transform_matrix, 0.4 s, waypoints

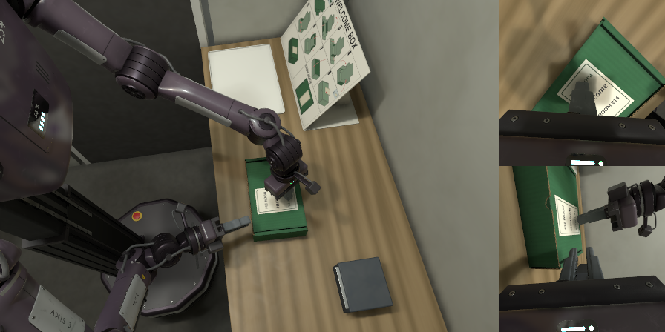R 409 -128 922, 94 22 -25, 26 -3 96, 13. L 543 -68 892, 9 -15 -99, -87 -50 0, 0. Base. Camera 404 -370 1775, 5 42 -91, 98 -19 -3
right matrix: -0.202 0.263 0.943 0.409 0.976 -0.025 0.216 -0.128 0.081 0.964 -0.252 0.922; gripper: 0.013
left matrix: 0.490 -0.867 0.086 0.543 -0.855 -0.498 -0.147 -0.068 0.170 -0.001 -0.985 0.892; gripper: 0.000
base: 0.000 0.000 0.000

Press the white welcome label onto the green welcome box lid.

right matrix: -0.206 0.259 0.944 0.395 0.975 -0.026 0.220 -0.184 0.081 0.966 -0.247 0.942
left matrix: 0.490 -0.867 0.086 0.506 -0.855 -0.498 -0.148 -0.063 0.171 -0.001 -0.985 0.905; gripper: 0.036
